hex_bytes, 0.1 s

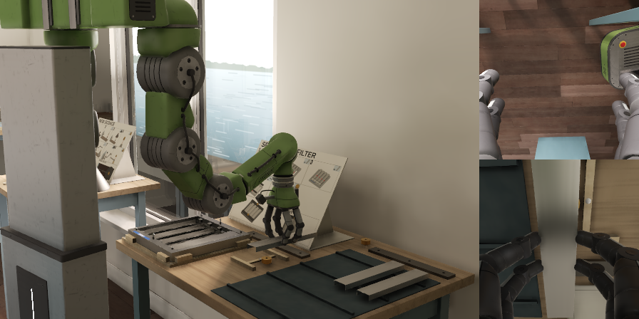R 120 558 1639, 1 100 -3, -60 3 80, 34, tips 18 -25 146, 18 24 146, -18 24 146, -18 -25 146. L -564 478 1988, 0 100 0, 55 0 -84, 126, tips 18 74 147, 18 -74 147, -18 -74 147, -18 74 147. Base. Camera 626, 0 20 98, 100 0 0

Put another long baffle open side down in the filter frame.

88D90D7FB820805803D9A800800800800800800800800800800800800800800800800800800000800800800800800800800800800800800800800800800
